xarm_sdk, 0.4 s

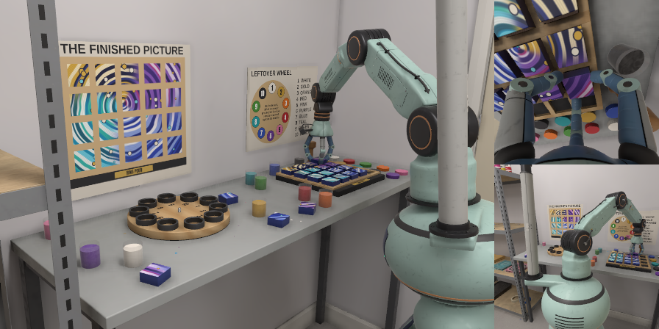R 444 -423 901, 0 1 -100, 52 -85 -1, 47, tips 0 -32 146, 28 15 146, -27 15 146. Base. Camera -167 1119 1297, 50 -83 -25, -85 -52 2
arm.set_servo_cartesian([443.9, -422.7, 900.8, -179.5, 0.0, 31.7])
arm.set_gripper_position(283)
arm.move_thumb(0.0, -32.0, 146.2)
arm.move_index(27.7, 15.2, 146.0)
arm.move_middle(-27.4, 15.5, 146.3)
base.move(0.0, 0.0, 0.0)

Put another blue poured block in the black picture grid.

arm.set_servo_cartesian([444.1, -422.4, 892.1, -179.6, 0.0, 31.7])
arm.set_gripper_position(234)
arm.move_thumb(0.0, -30.9, 145.7)
arm.move_index(26.2, 13.8, 145.5)
arm.move_middle(-25.9, 14.1, 145.8)
